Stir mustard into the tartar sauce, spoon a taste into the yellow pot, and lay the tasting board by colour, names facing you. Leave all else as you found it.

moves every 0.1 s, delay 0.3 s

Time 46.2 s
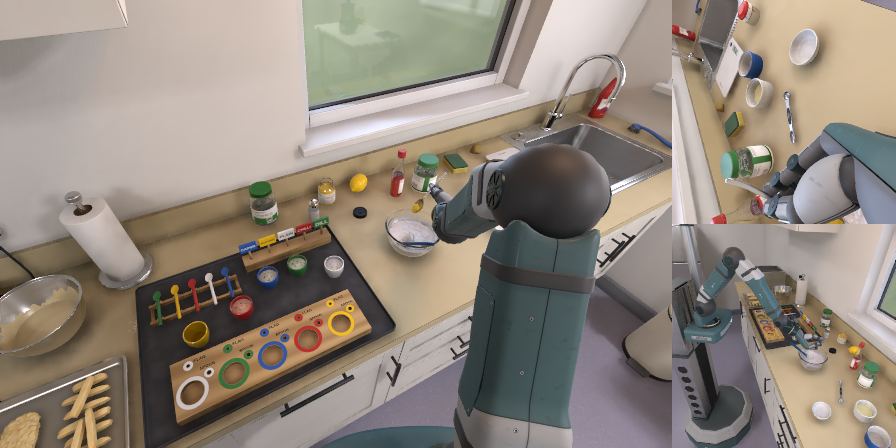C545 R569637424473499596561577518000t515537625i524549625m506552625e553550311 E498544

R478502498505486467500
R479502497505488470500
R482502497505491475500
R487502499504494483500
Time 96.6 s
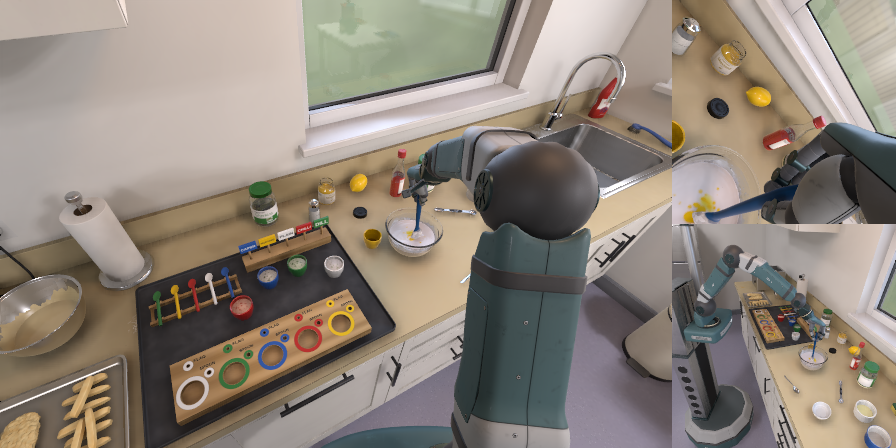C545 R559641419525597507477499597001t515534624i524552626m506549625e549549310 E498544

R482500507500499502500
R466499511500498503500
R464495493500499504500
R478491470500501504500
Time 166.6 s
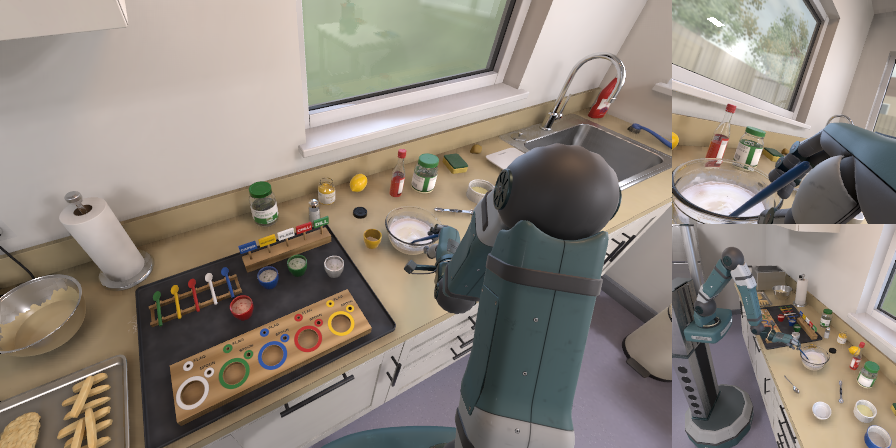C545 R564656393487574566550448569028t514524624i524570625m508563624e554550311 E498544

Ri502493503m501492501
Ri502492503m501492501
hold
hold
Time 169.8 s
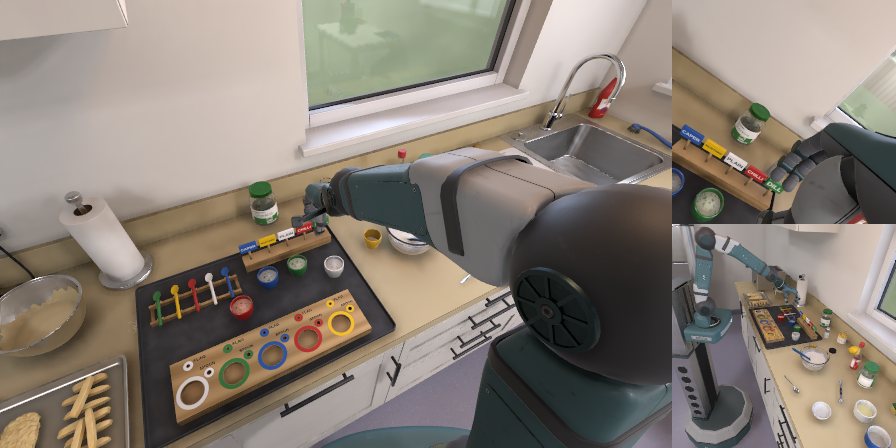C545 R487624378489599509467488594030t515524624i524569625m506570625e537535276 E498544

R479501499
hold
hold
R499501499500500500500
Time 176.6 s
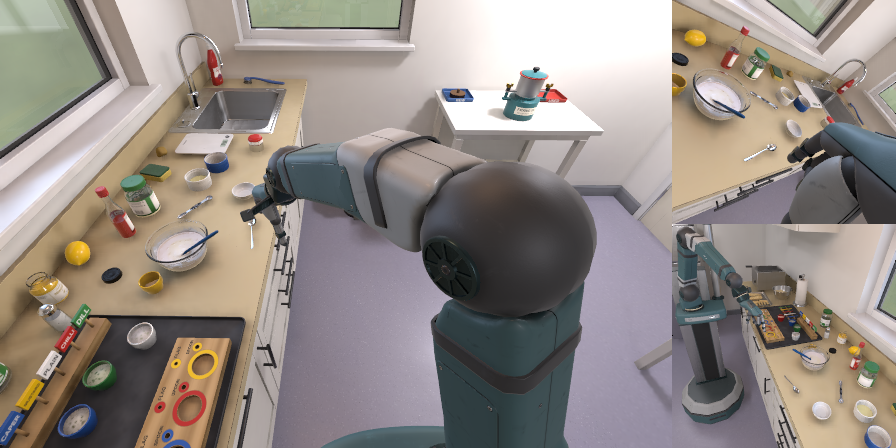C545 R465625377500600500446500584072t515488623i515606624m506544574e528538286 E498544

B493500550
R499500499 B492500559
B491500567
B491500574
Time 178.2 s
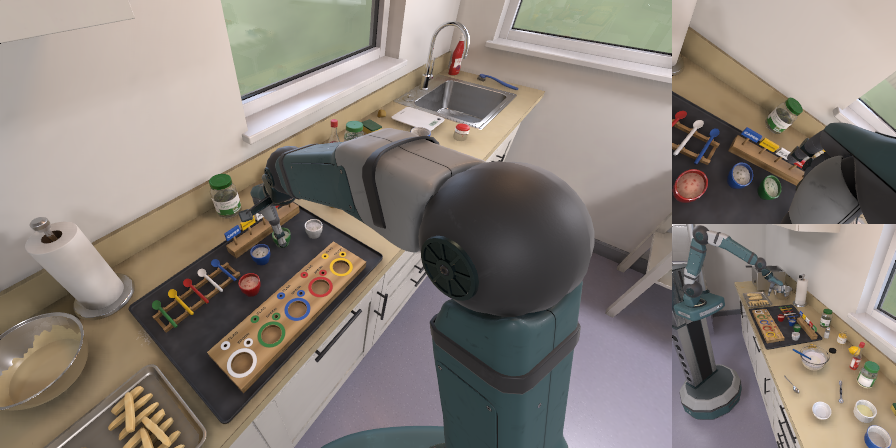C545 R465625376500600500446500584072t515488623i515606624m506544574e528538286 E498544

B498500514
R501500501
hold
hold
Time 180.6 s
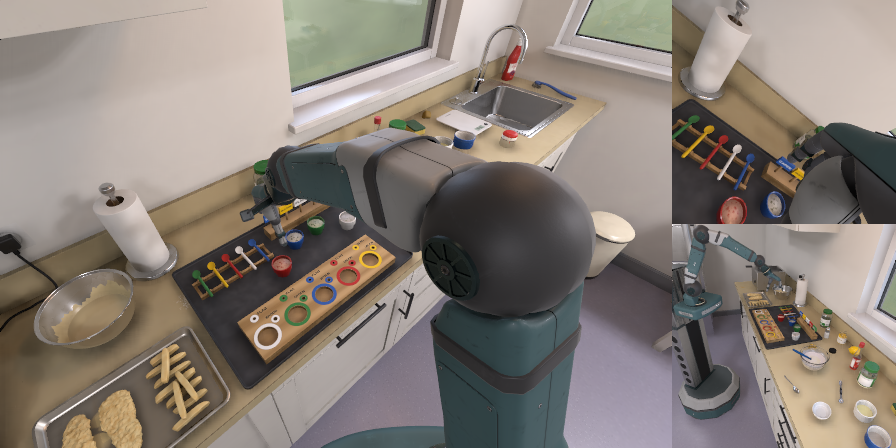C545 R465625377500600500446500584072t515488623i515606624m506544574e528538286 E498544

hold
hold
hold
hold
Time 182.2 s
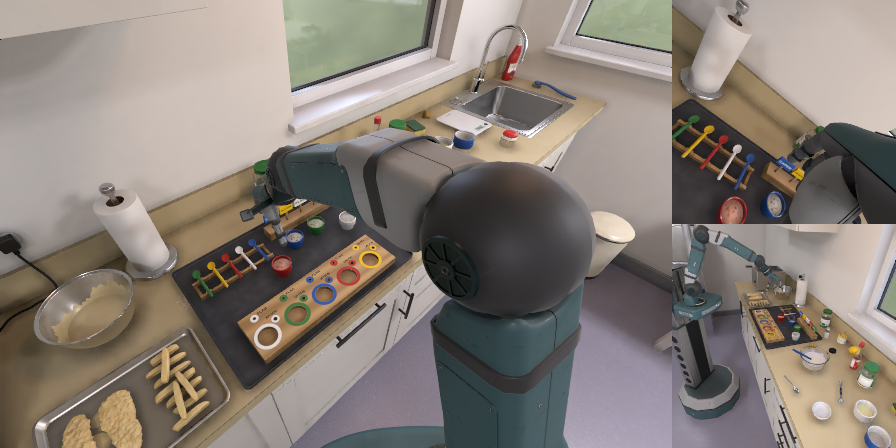C545 R465625377500600500446500584072t515488623i515606624m506544574e528538286 E498544

hold
hold
hold
hold
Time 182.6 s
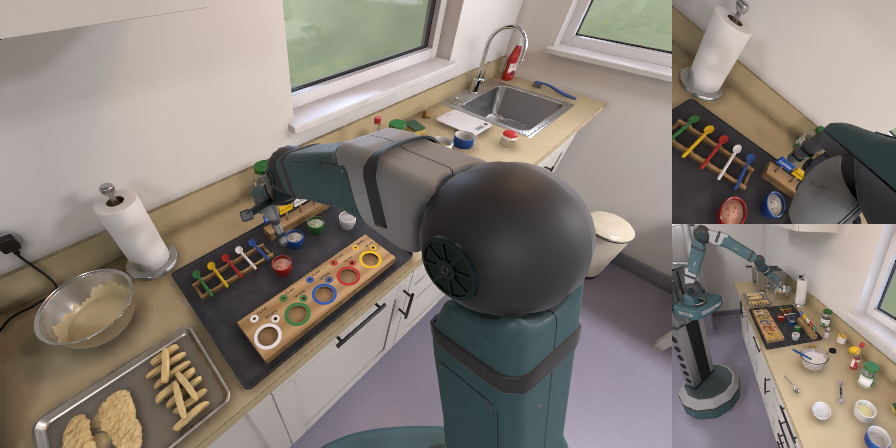C545 R465625377500600500446500584072t515488623i515606624m506544574e528538286 E498544

hold
hold
hold
hold
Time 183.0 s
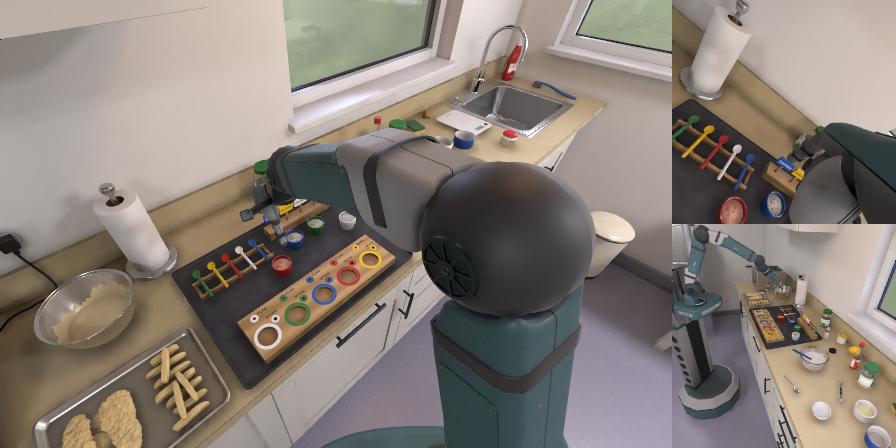C545 R465625377500600500446500584072t515488623i515606624m506544574e528538286 E498544

hold
hold
hold
hold
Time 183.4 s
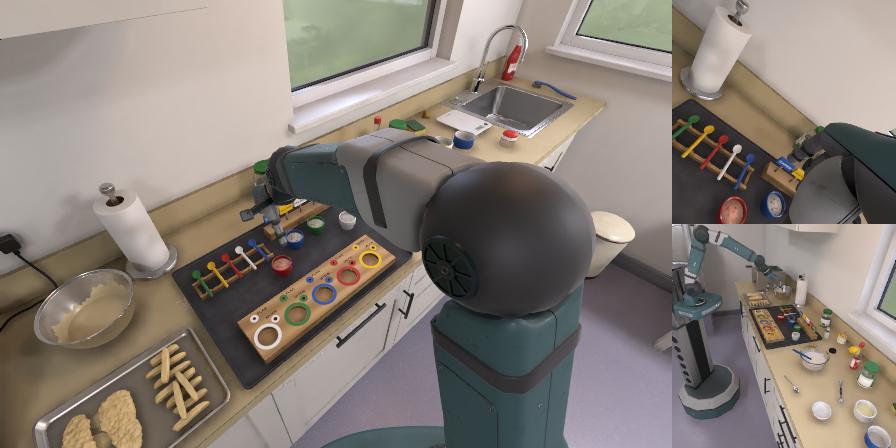C545 R465625377500600500446500584072t515488623i515606624m506544574e528538286 E498544

hold
hold
hold
hold
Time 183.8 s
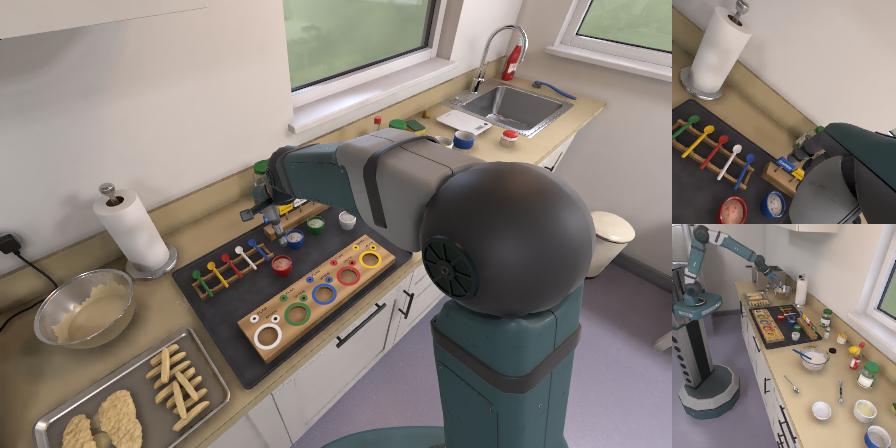C545 R465625377500600500446500584072t515488623i515606624m506544574e528538286 E498544

hold
hold
hold
hold
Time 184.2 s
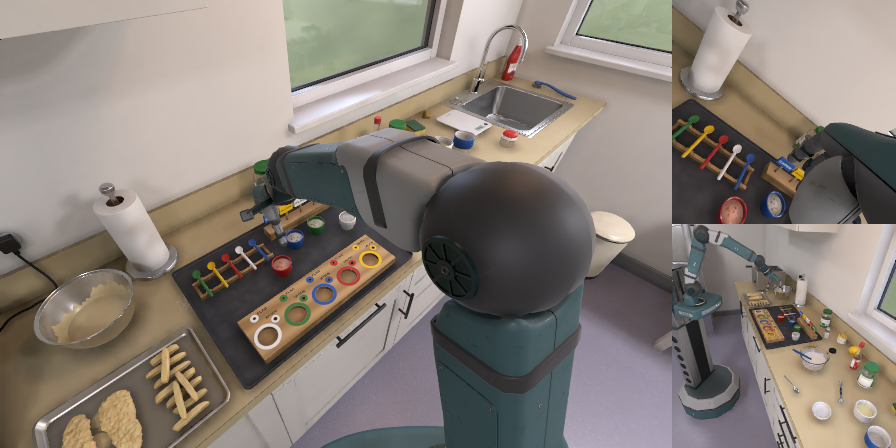C545 R465625377500600500446500584072t515488623i515606624m506544574e528538286 E498544

hold
hold
hold
hold
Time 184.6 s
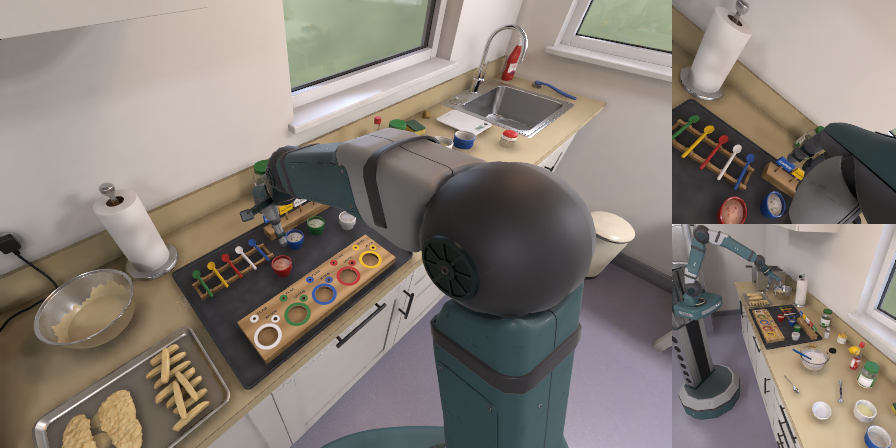C545 R465625377500600500446500584072t515488623i515606624m506544574e528538286 E498544

hold
hold
hold
hold
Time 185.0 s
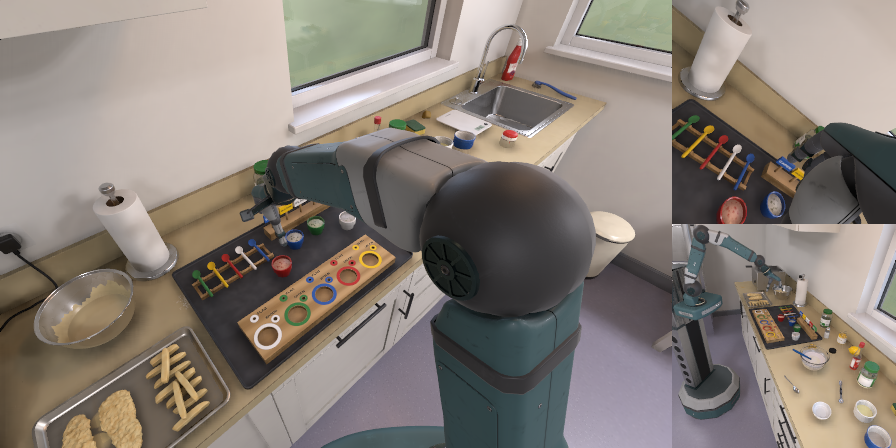C545 R465625377500600500446500584072t515488623i515606624m506544574e528538286 E498544

hold
hold
hold
hold
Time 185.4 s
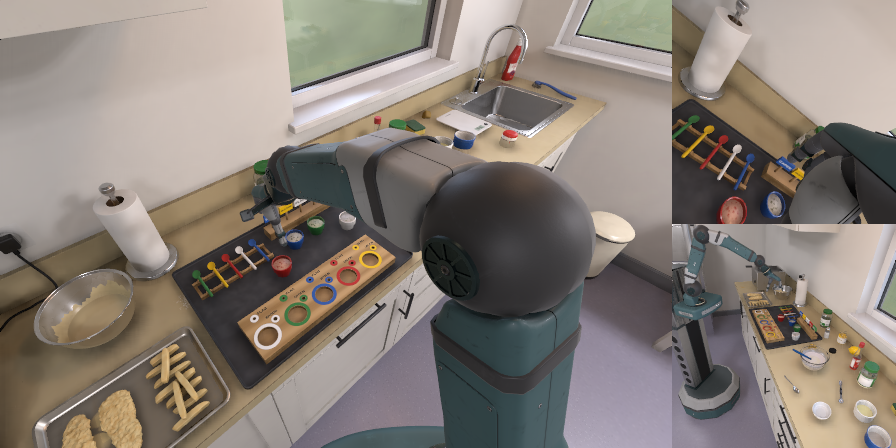C545 R465625377500600500446500584072t515488623i515606624m506544574e528538286 E498544

hold
hold
hold
hold
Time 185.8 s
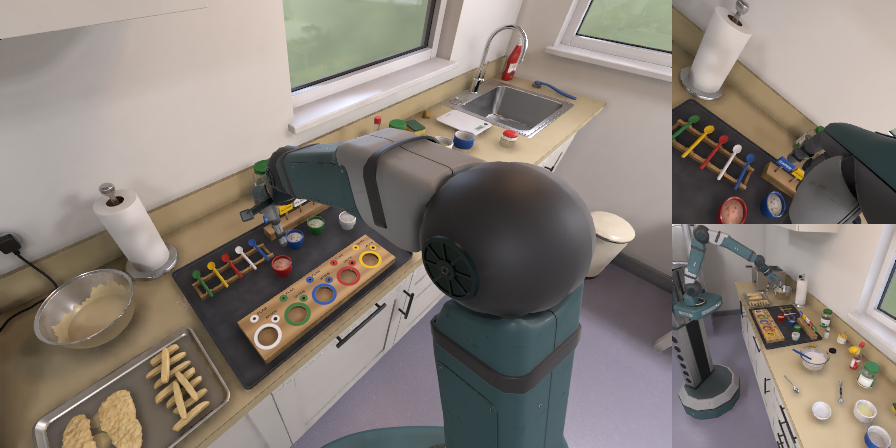C545 R465625377500600500446500584072t515488623i515606624m506544574e528538286 E498544

hold
hold
hold
hold
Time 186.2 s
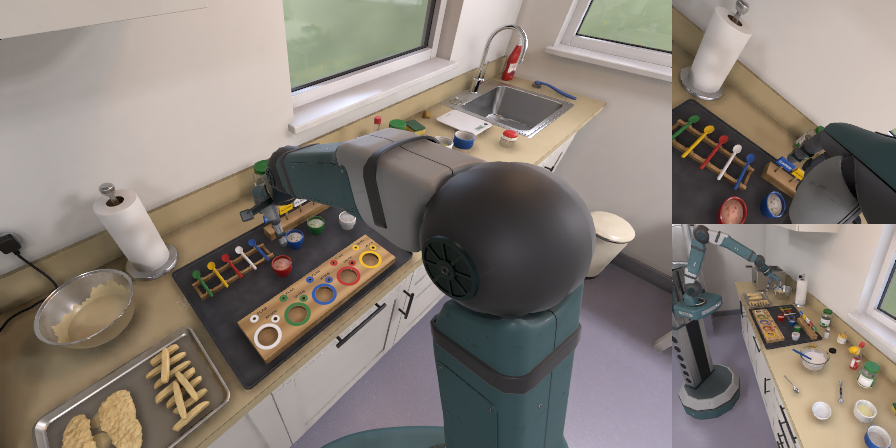C545 R465625377500600500446500584072t515488623i515606624m506544574e528538286 E498544

hold
hold
hold
hold
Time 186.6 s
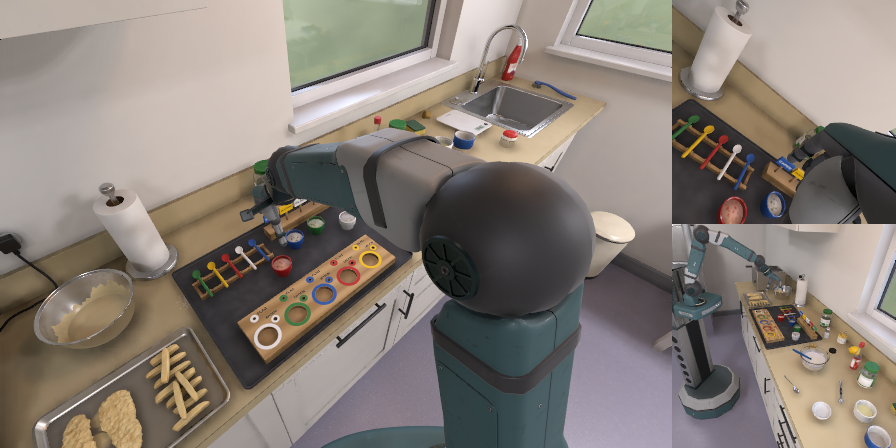C545 R465625377500600500446500584072t515488623i515606624m506544574e528538286 E498544

hold
hold
hold
hold
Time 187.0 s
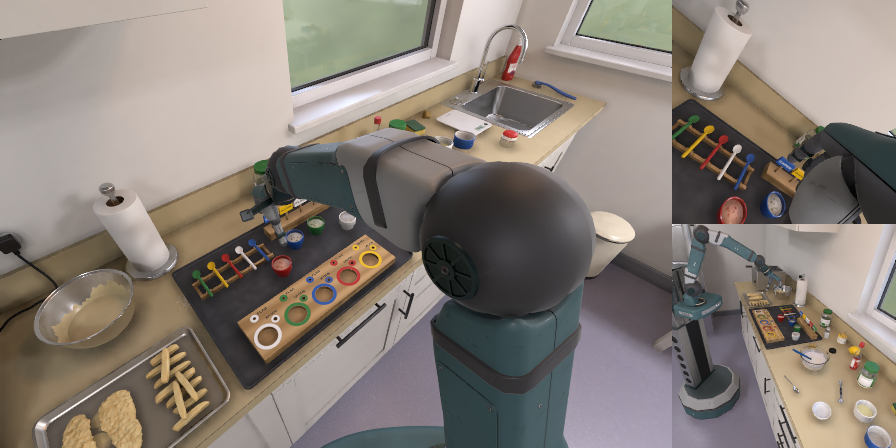C545 R465625377500600500446500584072t515488623i515606624m506544574e528538286 E498544

hold
hold
hold
hold
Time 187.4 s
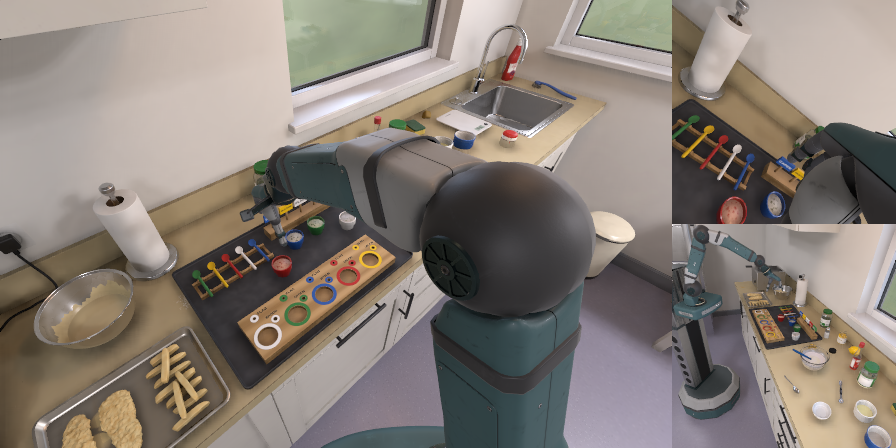C545 R465625377500600500446500584072t515488623i515606624m506544574e528538286 E498544

hold
hold
hold
hold
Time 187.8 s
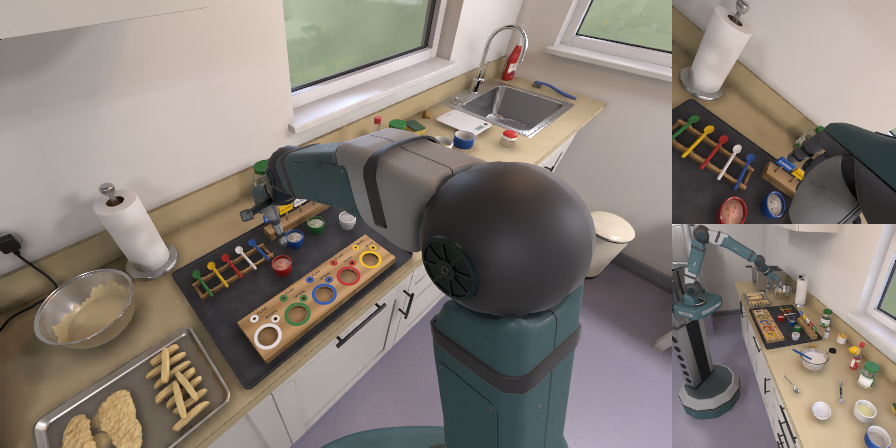C545 R465625377500600500446500584072t515488623i515606624m506544574e528538286 E498544

hold
hold
hold
hold
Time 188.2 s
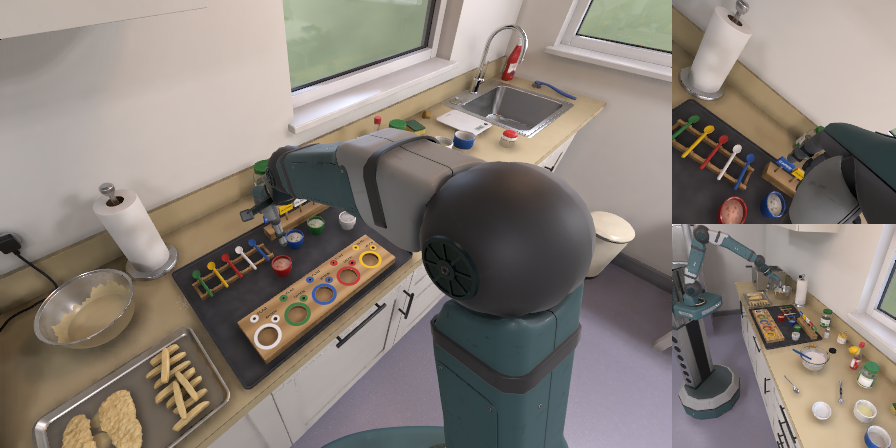C545 R465625377500600500446500584072t515488623i515606624m506544574e528538286 E498544

hold
hold
hold
hold
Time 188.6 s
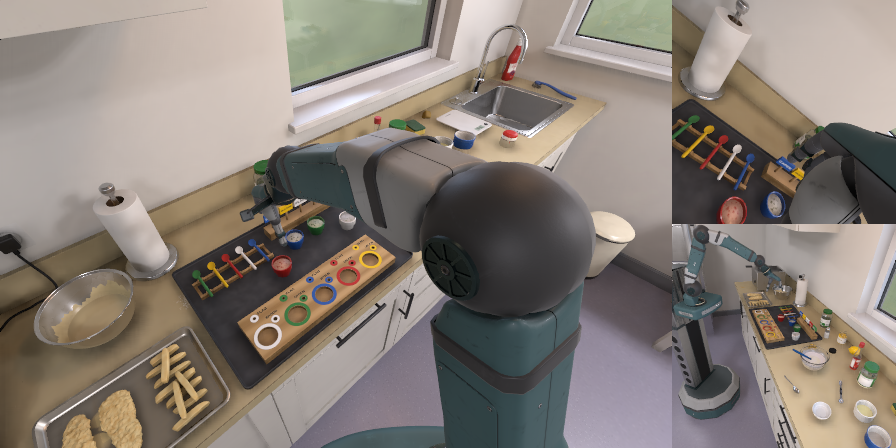C545 R465625377500600500446500584072t515488623i515606624m506544574e528538286 E498544

hold
hold
hold
hold
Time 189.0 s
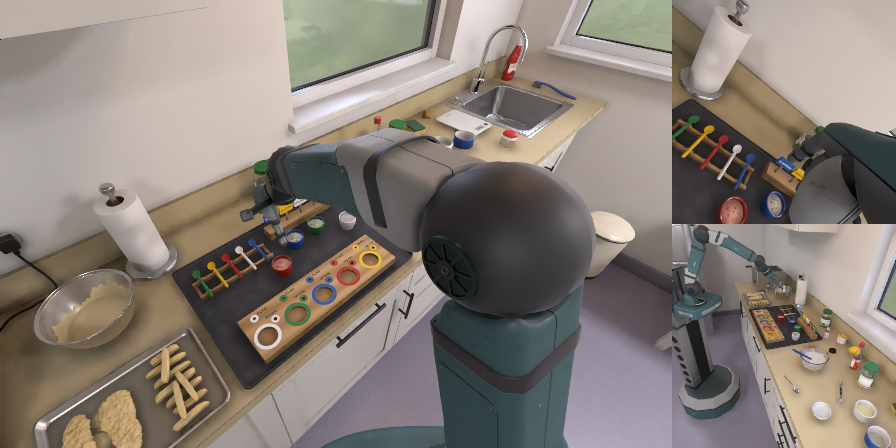C545 R465625377500600500446500584072t515488623i515606624m506544574e528538286 E498544

hold
hold
hold
hold
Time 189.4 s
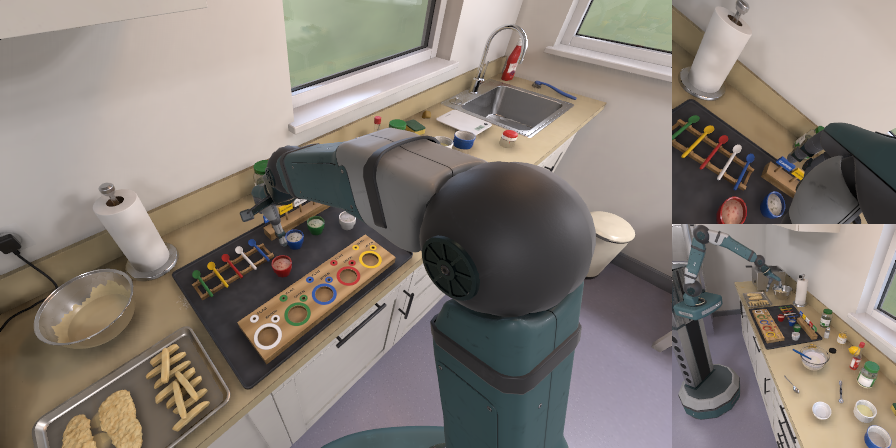C545 R465625377500600500446500584072t515488623i515606624m506544574e528538286 E498544

hold
hold
hold
hold
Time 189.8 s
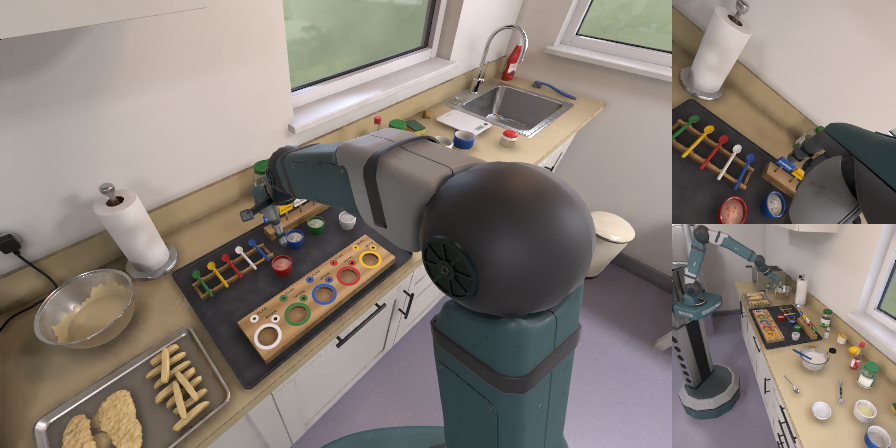C545 R465625377500600500446500584072t515488623i515606624m506544574e528538286 E498544

hold
hold
hold
hold
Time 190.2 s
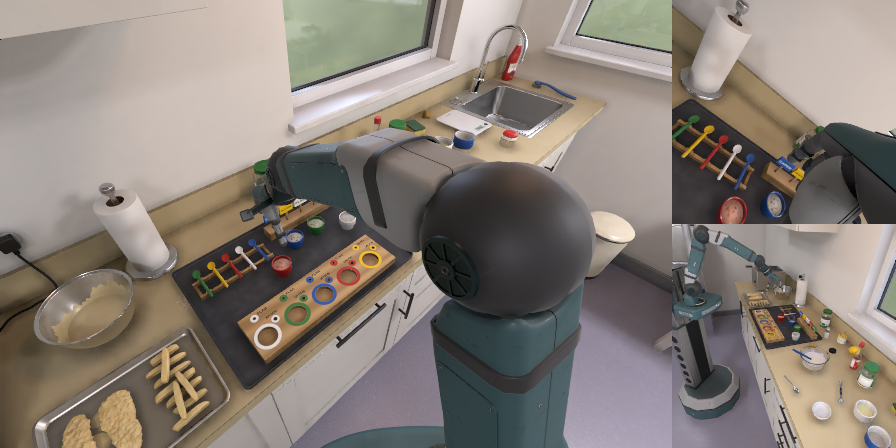C545 R465625377500600500446500584072t515488623i515606624m506544574e528538286 E498544

hold
hold
hold
hold
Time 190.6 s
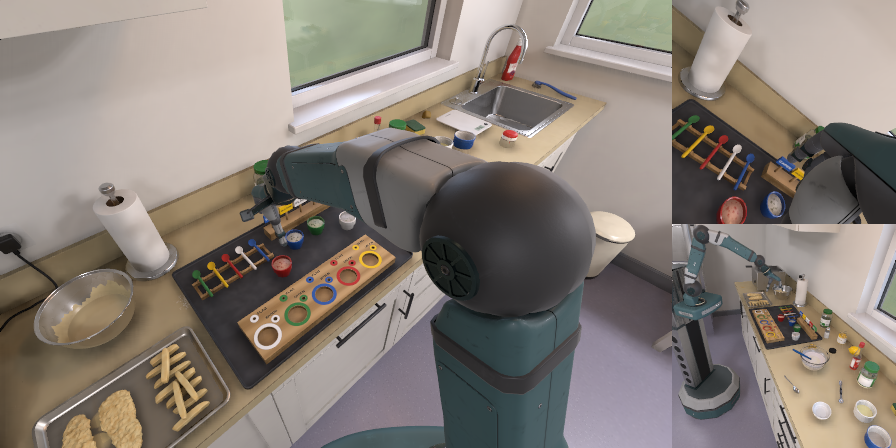C545 R465625377500600500446500584072t515488623i515606624m506544574e528538286 E498544

hold
hold
hold
hold
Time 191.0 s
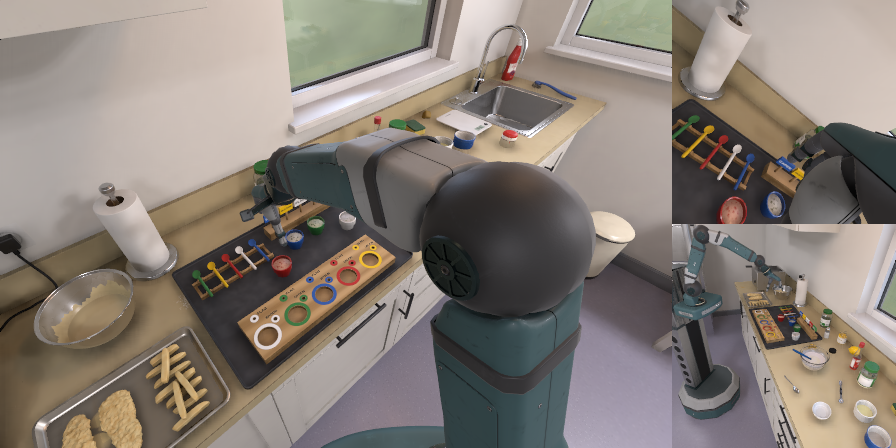C545 R465625377500600500446500584072t515488623i515606624m506544574e528538286 E498544

hold
hold
hold
hold
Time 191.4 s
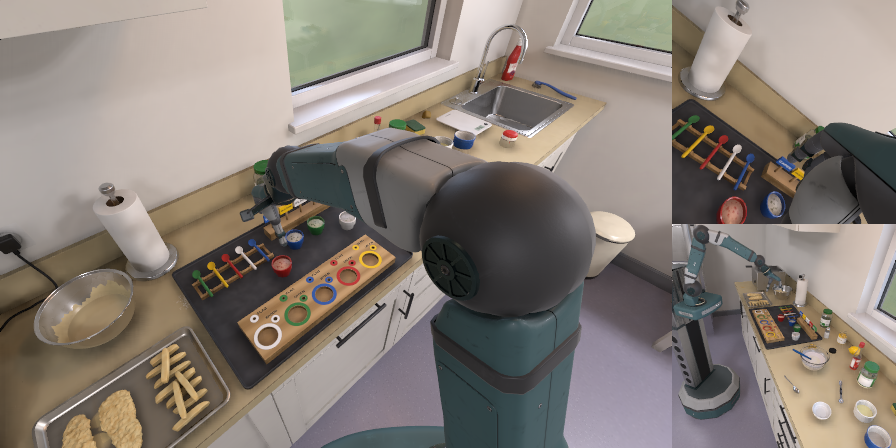C545 R465625377500600500446500584072t515488623i515606624m506544574e528538286 E498544

hold
hold
hold
hold
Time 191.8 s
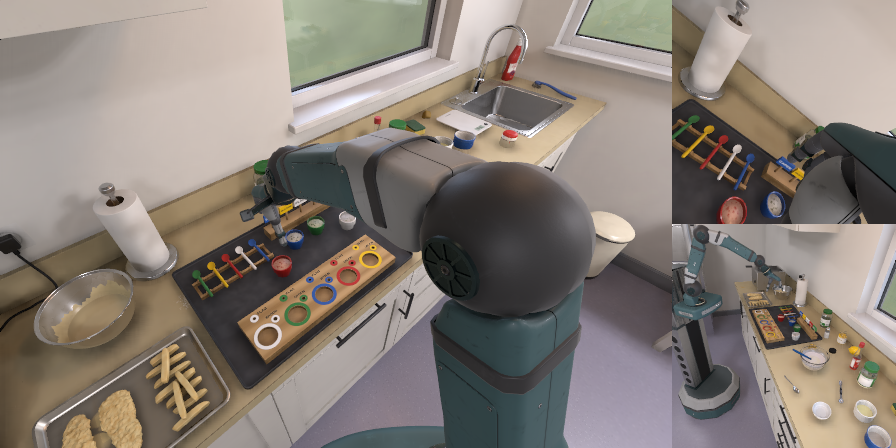C545 R465625377500600500446500584072t515488623i515606624m506544574e528538286 E498544

R498500505497504501500t500514501i500485502
R496500511493510503500t500517502i500482502
R493500521487518505500t500515501i500485501
R490501527482525506500t500512500i500489500
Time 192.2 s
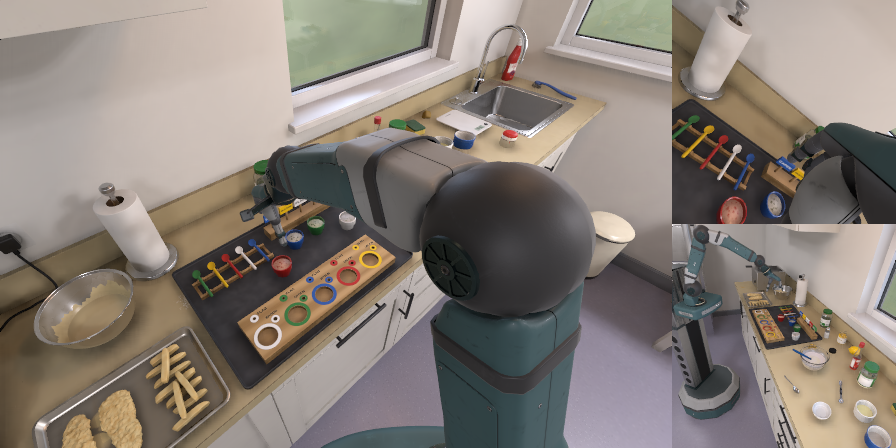C545 R465625377500600500446500584072t515488623i515606624m506544574e528538286 E498544

R490501528479530506500t500511500i500489500
R492501525479532505500t500513500i500488500
R495501521480534504500t500511500i500488500
R496501518481535503500t500509500i500488500
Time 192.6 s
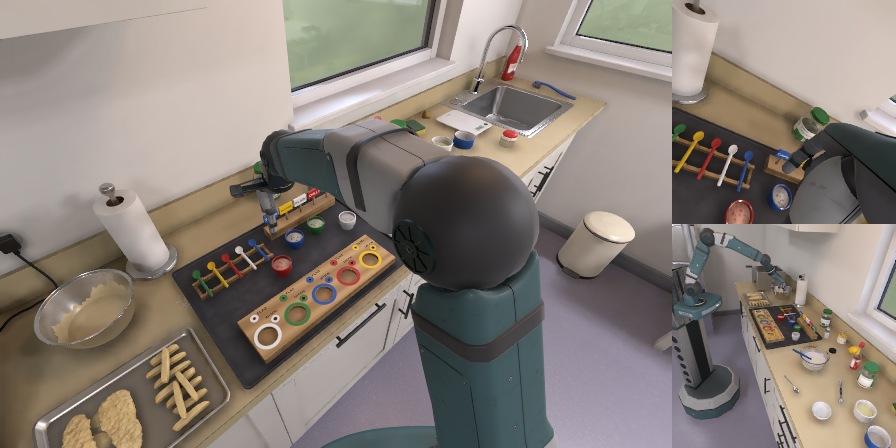C545 R462625383492598484466512593045t515506625i515587626m506544574e523543294 E498544

R495502518482535502500t500509500i500487500
R493504519484534500500t500509500i500489500
R491512524486532500500t500511500i500494500
R489520527489529499500t500502499i500496499
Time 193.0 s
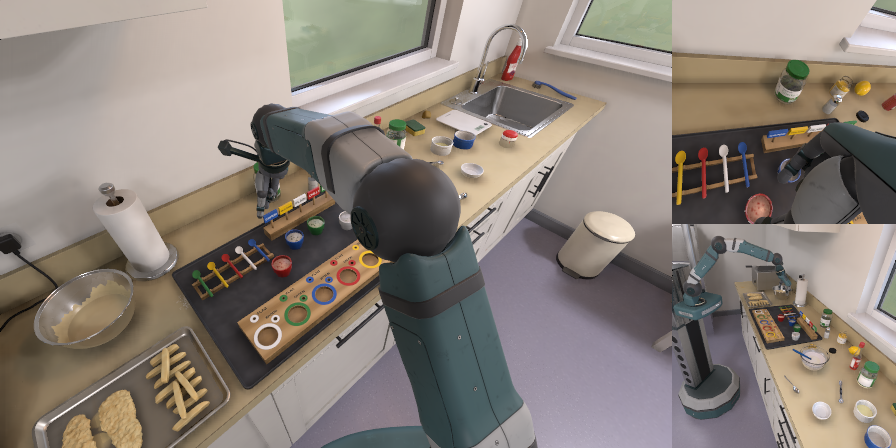C545 R459625391474590464510539591024t515519625i515572626m506544574e517552307 E498544

R489533525492523499500t500507498i501491498m500500498
R491543519494516499500t500502499i500497499m500499500
R495551510496509499500t501508498i501493498m500500499
R499555504497505499500t501511497i502491497m500500497
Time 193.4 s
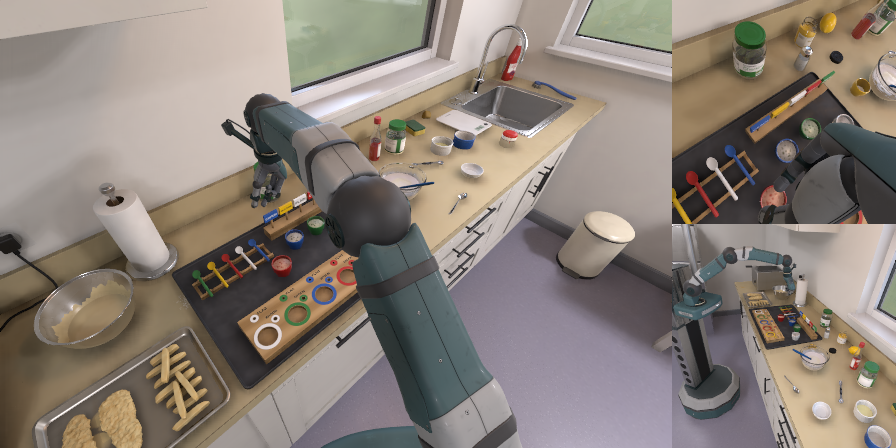C545 R454629401457582463547556568008t515529625i516562626m506544574e510568321 E498544

R500556501498503499500t500499501i500502501m500500501
R500555501498503499500t500501500i500499500m500500499
R497549504t499495502i498509502m500500502
R495542508499501500500m500500501
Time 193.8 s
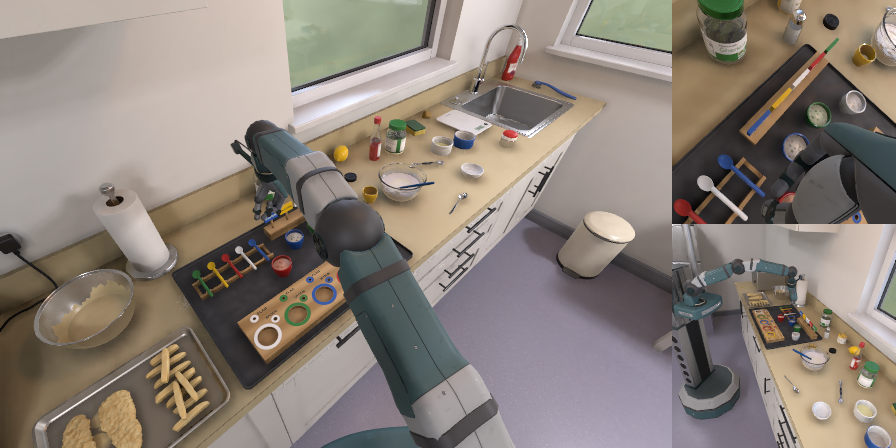C545 R452649406453580464559559555000t516536622i517553623m506544573e506583328 E498544

R494532510
R495524509
R496513506
hold
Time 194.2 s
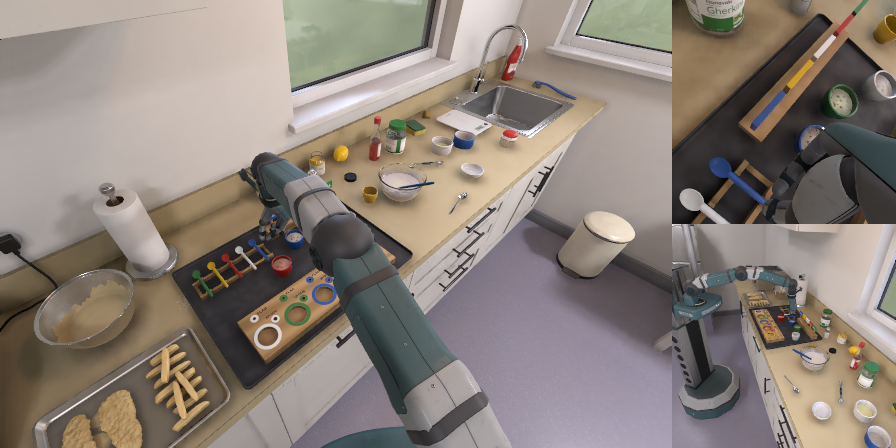C545 R451669407453580464561560552002t515534624i516559625m506544574e504595332 E498544

hold
hold
hold
hold
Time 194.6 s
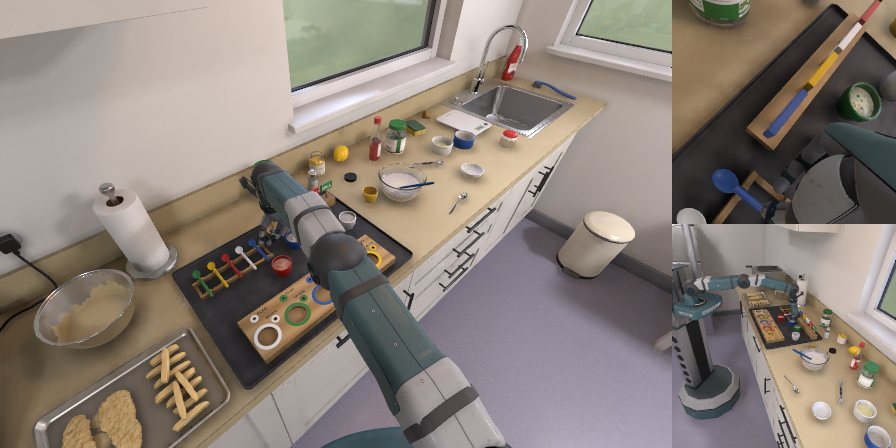C545 R449676410453580464561560552004t515533624i516561625m506544574e502606334 E498544

hold
hold
hold
R498504498500498500500
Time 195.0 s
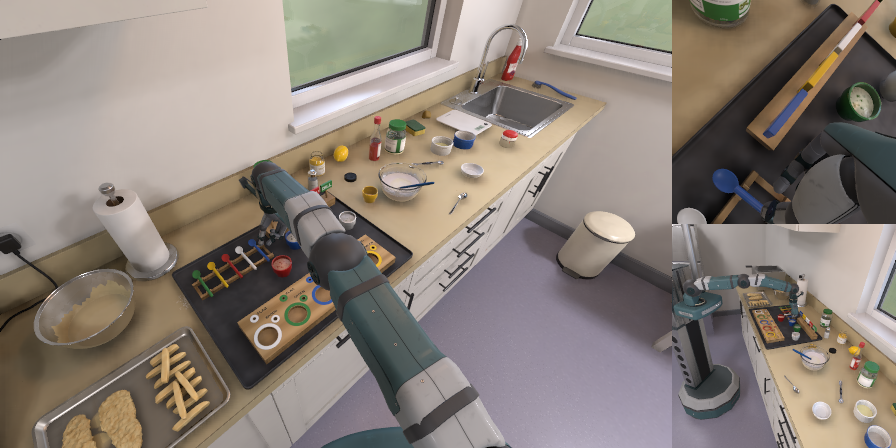C545 R449676410452580464561560552004t515533624i516561625m506544574e502605334 E498544

R496508496500496500500
R494511494500495500500
R494511494500496500500
R495510495
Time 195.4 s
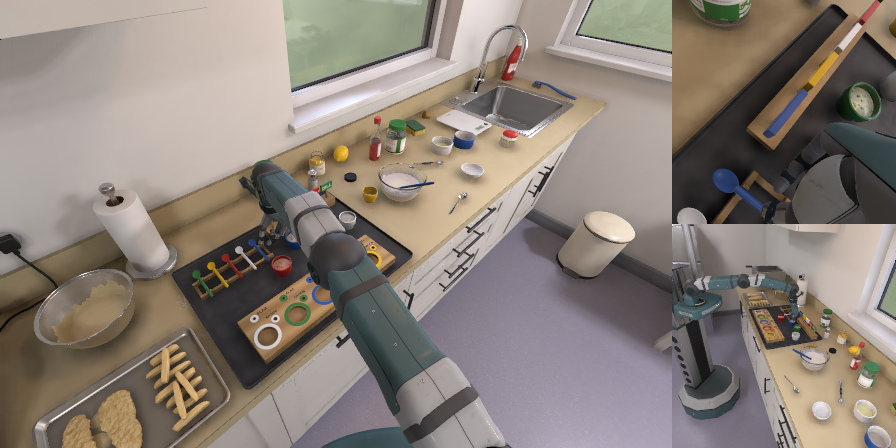C545 R449676410453580463560560553004t515533624i516561625m506544574e502605334 E498544

R495508496500499500500
hold
Ri500501501
hold
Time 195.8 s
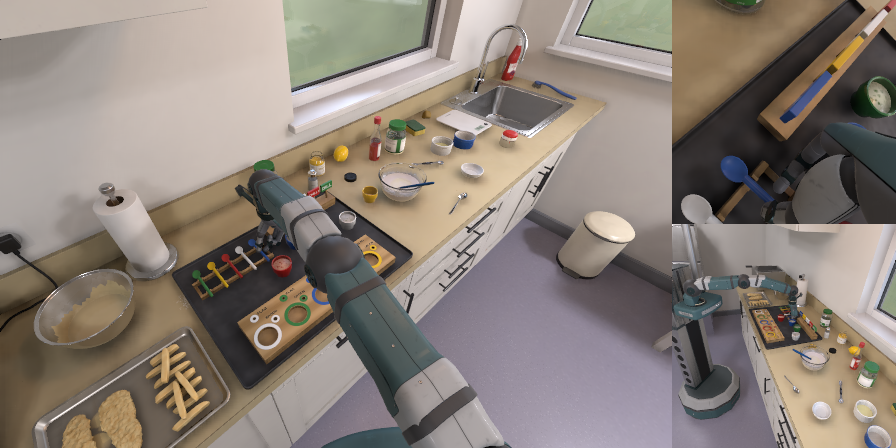C545 R447681407455580461558560556004t515533624i516561625m506544574e501607334 E498544

hold
hold
Ri499502500
hold
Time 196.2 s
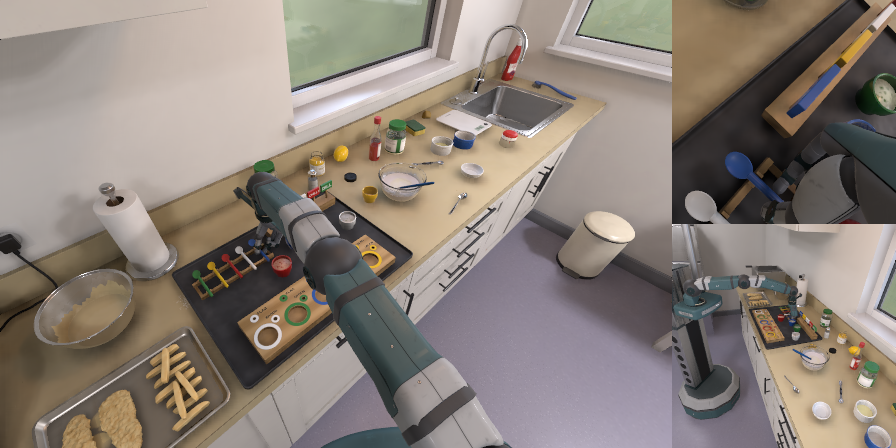C545 R446682407455580461557560556004t515533624i516560625m506544574e500607333 E498544

hold
Ri499503501
Rt500504500i500497500
hold
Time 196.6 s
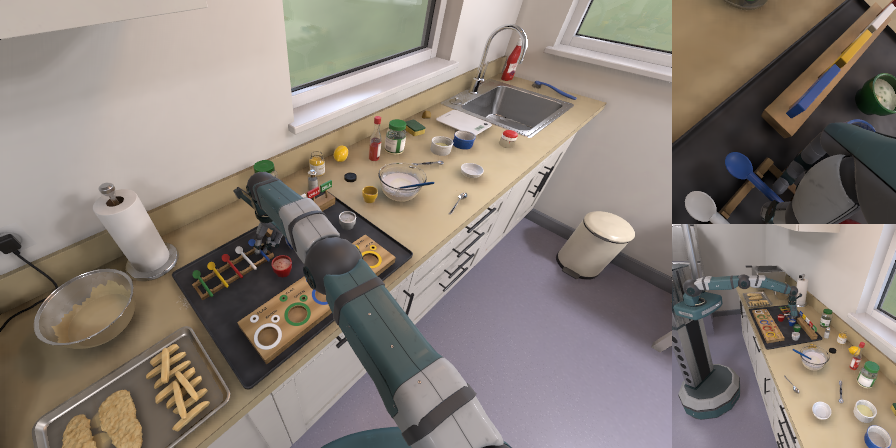C545 R446682407455580461557560556004t515533624i516560625m506544574e500607333 E498544

R500500500t500504500i501495500
Rt500504500i501496500
Rt500499500i500498500
Rt500503499i500497499m500500499
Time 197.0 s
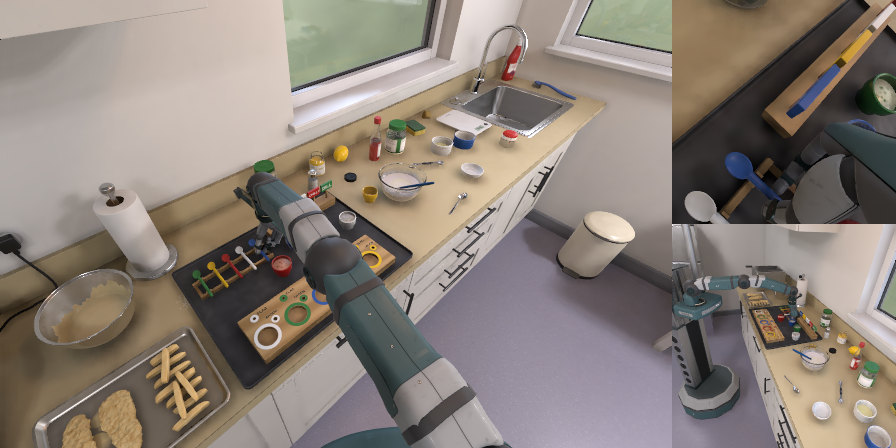C545 R446682407455580461557560556000t515535624i516558625m506544574e500607333 E498544

Rt500505498i500496498m500500497
Rt501507498i501495498
R500498500m500500497
R501495500m500500497
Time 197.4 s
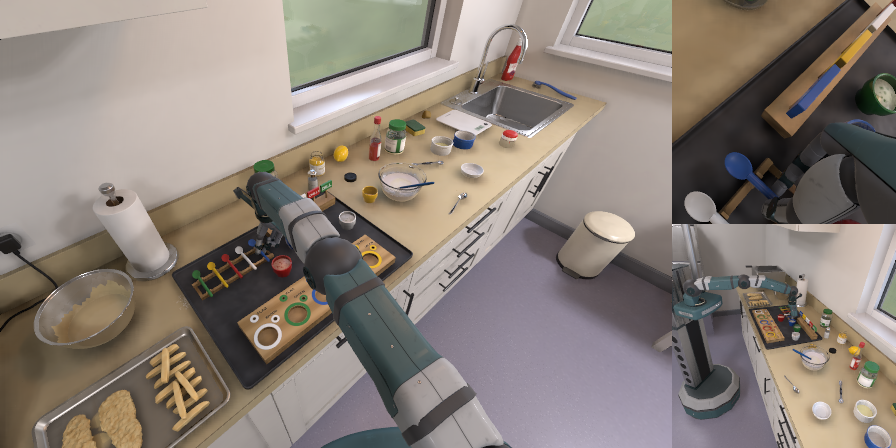C545 R446682407455580461557560556000t515536624i516556626m506544574e500607333 E498544

R502490500501500501500m500500497
R504485500502501501500m500500497
R507481499505503503500
R512480496510505506500
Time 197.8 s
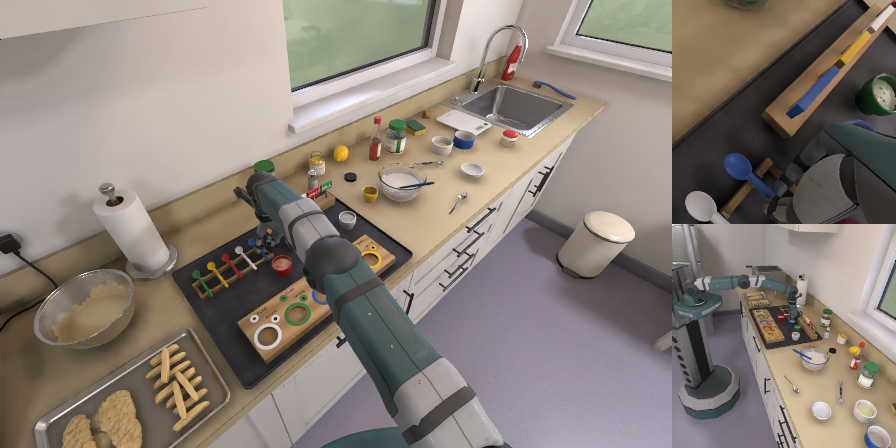C545 R446681407455580461557560556000t515537624i516556625m506544570e501607333 E498544

R519480493514506509500
R528482490517508511500
R535486489518510512500
R540490488519511513500
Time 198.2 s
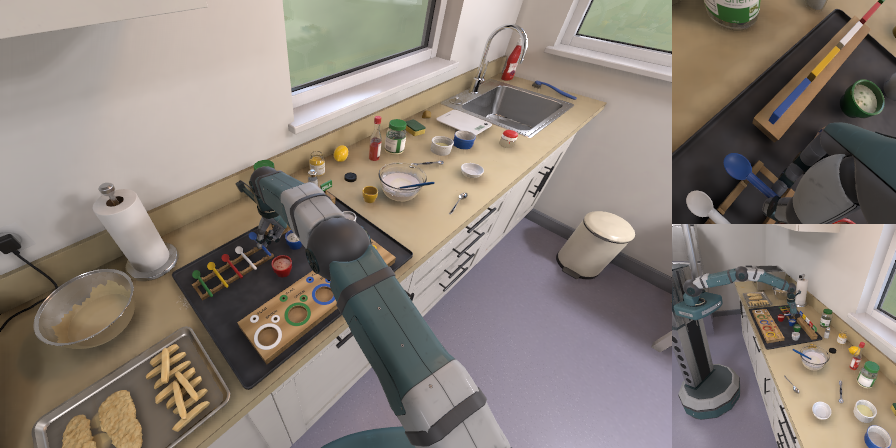C545 R448674407450581468557558558000t515537624i516556625m506544568e504590330 E498544

R542492487520511513500
R542494487520512513500
R541494488519511513500
R541494488520511513500
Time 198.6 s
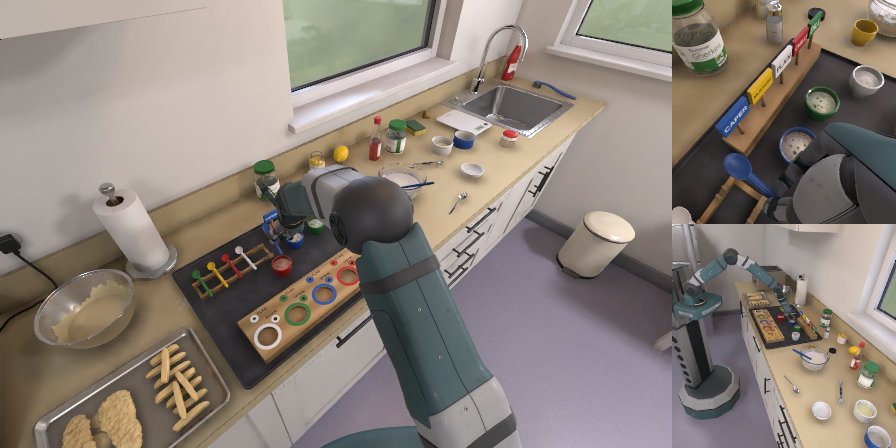C545 R460668404434575496556552565000t515537624i516556625m506544567e514564320 E498544

R541494489520511513500
R540494488520511514500
R537495488521510514500
R531498484522508514500
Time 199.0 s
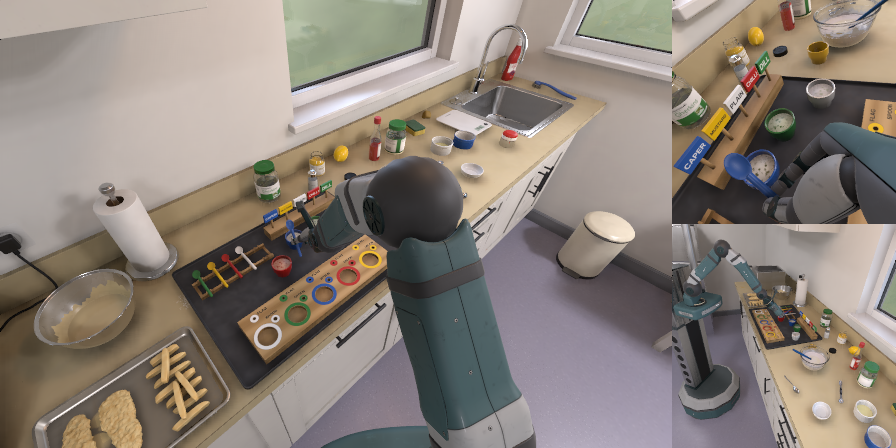C545 R477664400423558527557543570000t515537624i516556625m506544567e522554313 E498544

R524502480522506514500
R518507476522504514500
R513510474521503514500
R510512475519501512500
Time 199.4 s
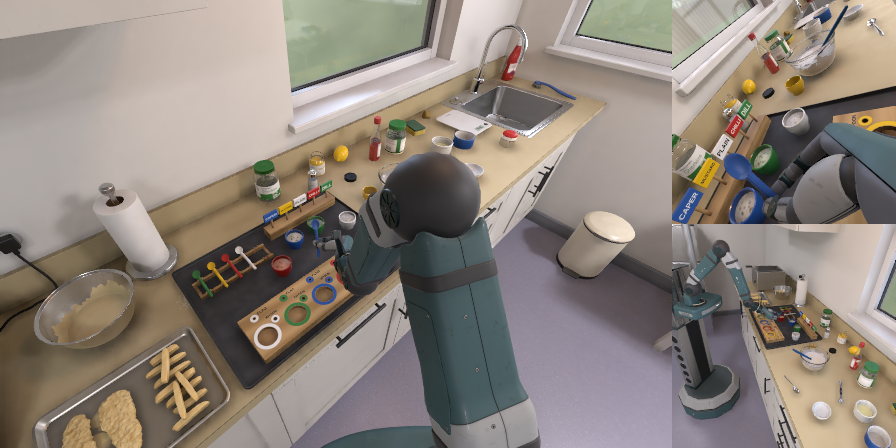C545 R491661395420531551560534573000t515537624i516556625m506544567e526555316 E498544

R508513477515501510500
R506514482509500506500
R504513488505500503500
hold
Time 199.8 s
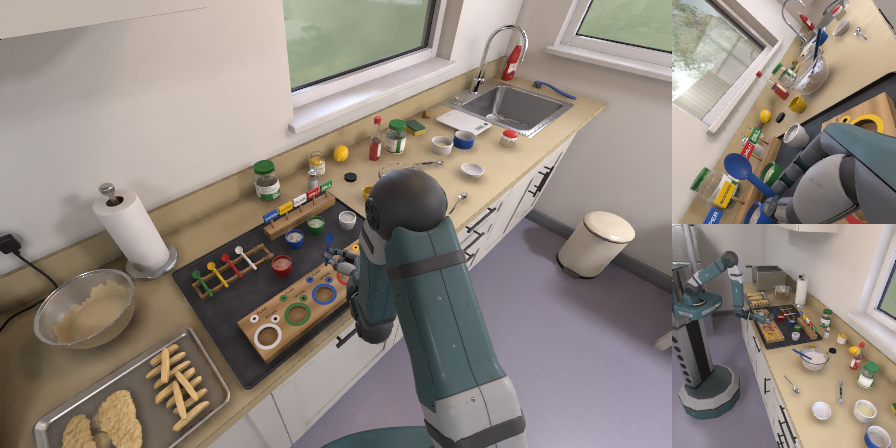C545 R498662385420501560558523578000t515537624i516556625m506544567e523570328 E498544

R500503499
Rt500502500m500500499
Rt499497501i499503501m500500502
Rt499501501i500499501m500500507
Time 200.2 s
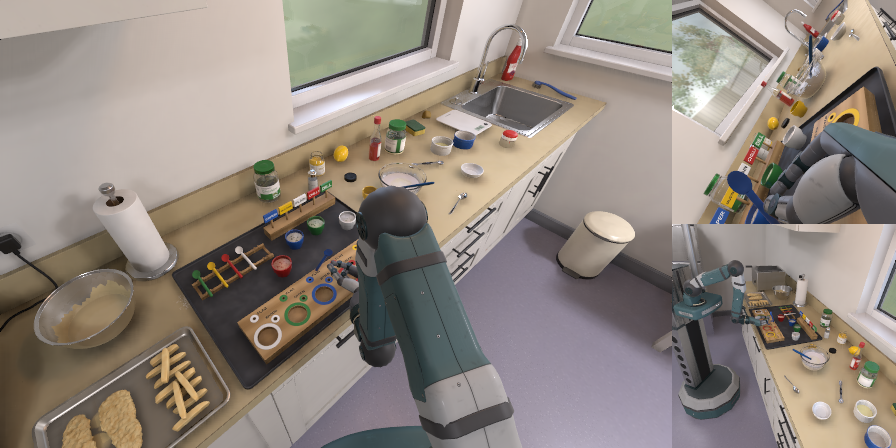C545 R500666380420491560557519580000t516540623i517553624m506544567e522581334 E498544

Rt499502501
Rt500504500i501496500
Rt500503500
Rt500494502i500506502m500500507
